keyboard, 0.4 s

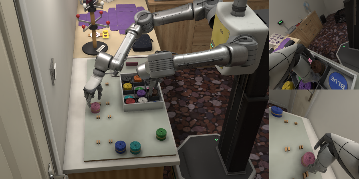R -210 1139 1333, 0 100 0, -62 0 -79, 39, tips 12 12 134, 16 89 135, 7 47 80, -11 43 71. L 113 1159 1455, 0 100 0, -39 0 -92, 31, tips 13 -16 134, 17 -78 135, 7 -49 67, -11 -47 60. Base. Camera 1217, 0 62 78, 100 0 0

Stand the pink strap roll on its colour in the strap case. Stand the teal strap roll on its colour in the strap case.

R> f4 x2 thumb 0 2 0 index 0 -4 0 L> d1 x15 thumb -1 9 2 index -1 -9 3
